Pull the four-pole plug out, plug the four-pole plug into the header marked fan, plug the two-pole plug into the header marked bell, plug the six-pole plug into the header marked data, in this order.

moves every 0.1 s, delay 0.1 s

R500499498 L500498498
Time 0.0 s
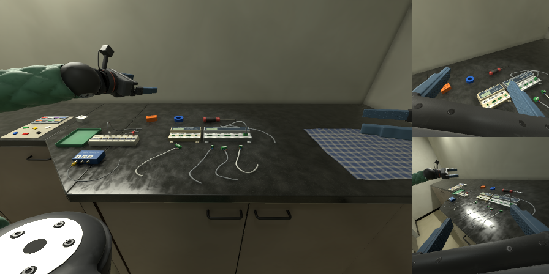C530 R591541338425517564565502576110e653637238 L443536409543523588583528452110e324531279

R500496498 L500496498
R500490498e499492502 L500490498e500493505
R500482499e499484501 L500482499e500485506
R500475498e499477502 L500474499e501477505
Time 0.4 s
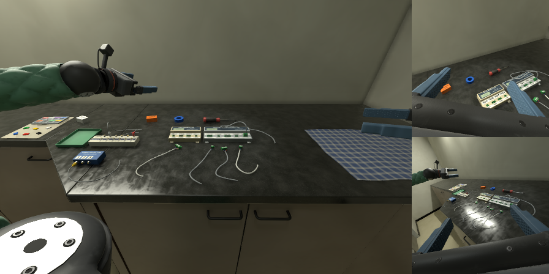C530 R591540338425517564565502576110e653638239 L443535409543523588583528452110e324532279

R500472498e501475503 L500471498e501475505
R501474498e500476503 L500473498e501476505
R501475499e499477502 L500474498e501477505
R500477499e499479501 L500477498e500479505
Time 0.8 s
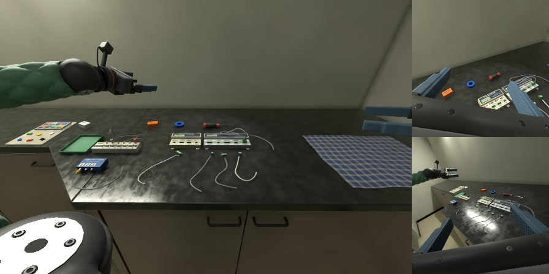C530 R591539338425518564565502576110e653637239 L443534409542523588583528452110e324531279

R500476499e499478502 L500476498e501479506
R500476498e499478501 L500476499e501478506
R500479498e498480500 L500478498e500480506
R500484498e497485497 L501484498e500484507
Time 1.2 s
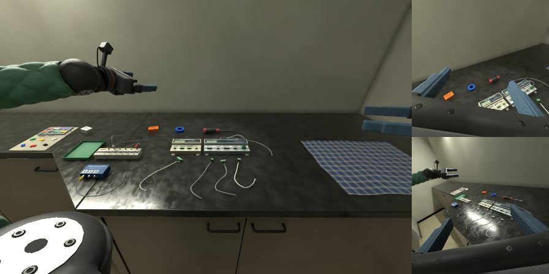C530 R591539338425517564565502576110e653637239 L443534409542523588583528452110e324531279

L501491498
hold
hold
hold
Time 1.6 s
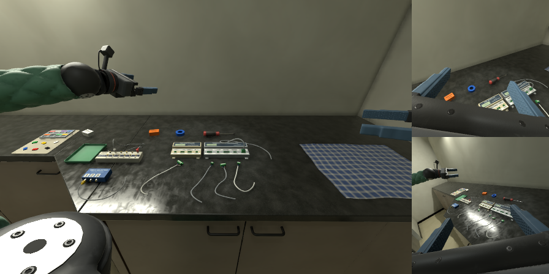C530 R591541338425517564565502576110e653637238 L443536409543523588583528452110e324531279

hold
L508503499498498500460
L519510501496497500460
L531518503493496500460
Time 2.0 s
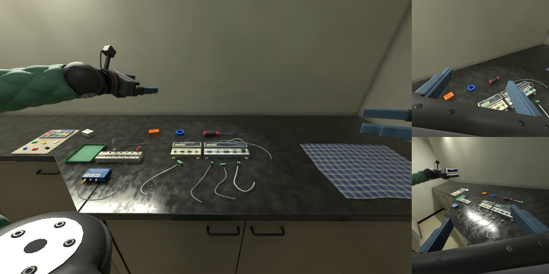C530 R591541338425517564565502576110e653637239 L445537410541524588584527453093e324531281

R501499499 L539524505490494500460e512510568
L545528505488492500464e517516581
L548529504488492500500e524521587
L546528503489492500500e531527586
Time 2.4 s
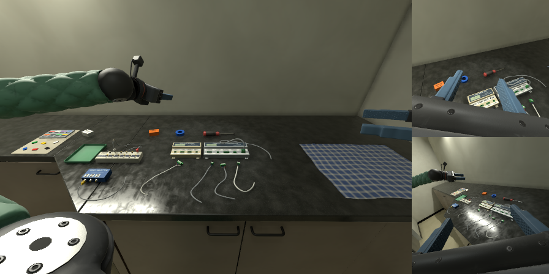C530 R591541338425518564565502576110e653637238 L461548412533537587588521457055e329535305

L546528503489492500500
R500498498 L546527503489493499500
L545527503489493499500
L545527503488493500500
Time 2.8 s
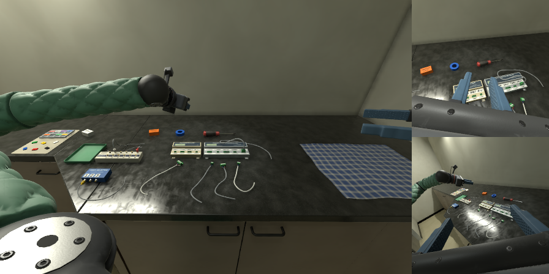C530 R591541338425518564565502576110e652637238 L480561414525550583592513464034e342547338

L545527504488492500500
L546528503488492500500
L547529503489492500500
L547528503489493500500
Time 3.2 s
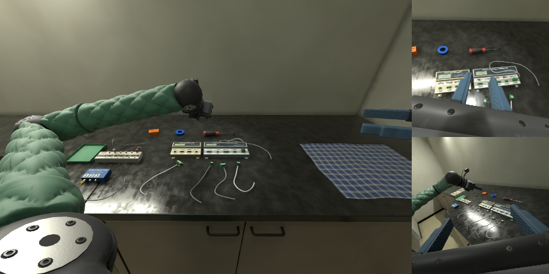C530 R590541337425518564565502576110e652637237 L499573416516564575596507472034e365566365

R499498497 L549529502488492500500e566534541
L548528503488492500500
L547527503489492500500
L548530503488493500500
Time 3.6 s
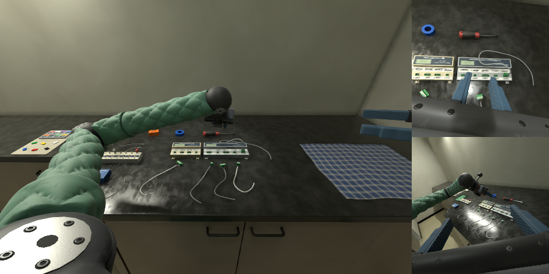C530 R590542337425517564565502576110e652637237 L518586418509576564598503482034e390579382

L546529503489493500500
R500498498 L540527503490493499500
L535526504491494499500
L530525505493495500500
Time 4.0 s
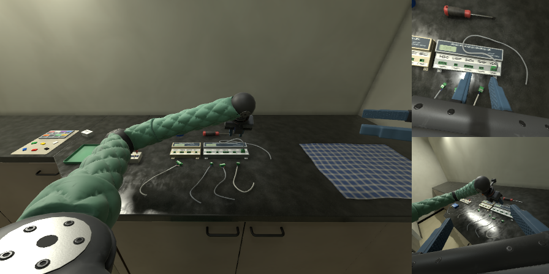C530 R590541337425517564565502576110e651637237 L536599420503586552600501493034e413590390

L526525506494496500500
L521523505495497499500
L516518504496498499500
L509510503
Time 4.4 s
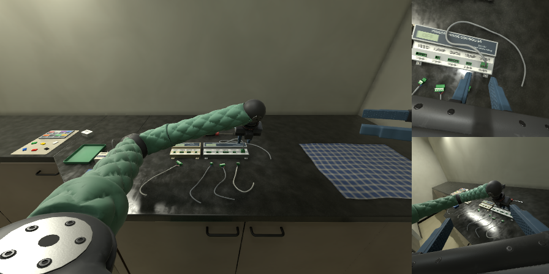C530 R589541337425517564565502576110e651637237 L546610423501590544600500498034e425596391

L506504501499499500500
hold
L501499499
hold
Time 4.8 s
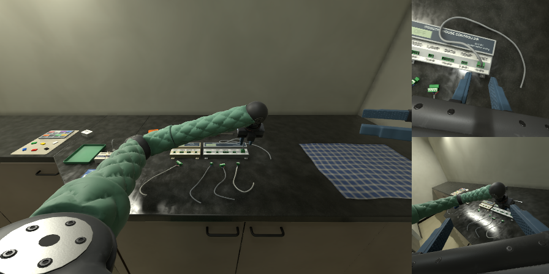C530 R589541337425517564565502576110e651637237 L549612424500591542600500499034e428598391

hold
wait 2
L500497498
L500496497
hold
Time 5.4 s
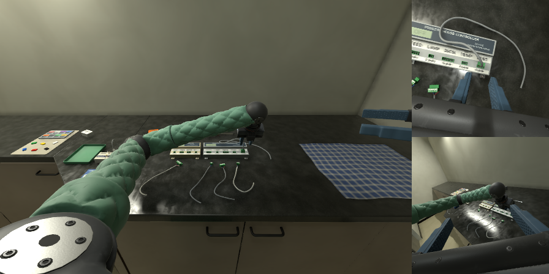C530 R589541337425517564565502576110e651637237 L548612424500591542600500499034e428598391

hold
hold
L501506502
L501515507
L501521510
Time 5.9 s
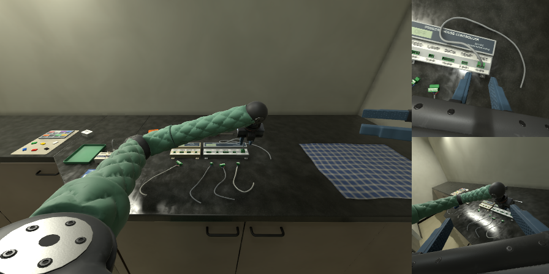C530 R589541337425517564565502576110e651637237 L549613424500591542600500499034e428598391

L501521510
L501518508
L500513506
L500510504
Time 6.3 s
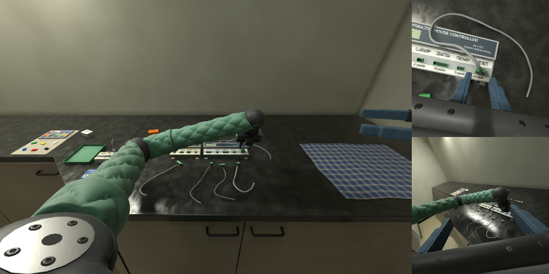C530 R589541337425518564565502576110e651637237 L549622428500591542600500499034e427601390

L500510504
L500509504
L500509504
hold
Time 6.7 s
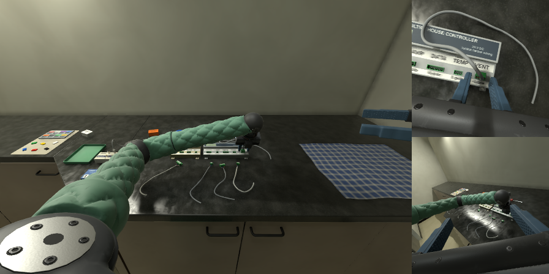C530 R589541337425517564565502576110e651637237 L549627431500591542600500499034e426603390

L500500499
hold
L500498499500499500466
hold
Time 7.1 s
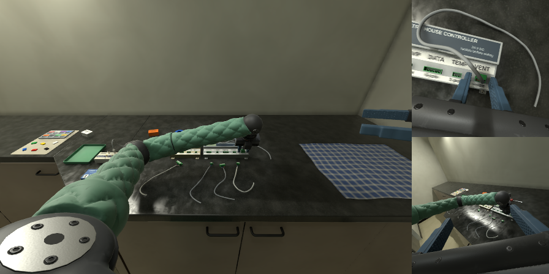C530 R589541337425517564565502576110e651637237 L549629432500591542600500499034e426603389

hold
hold
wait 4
L500496498
L501494498
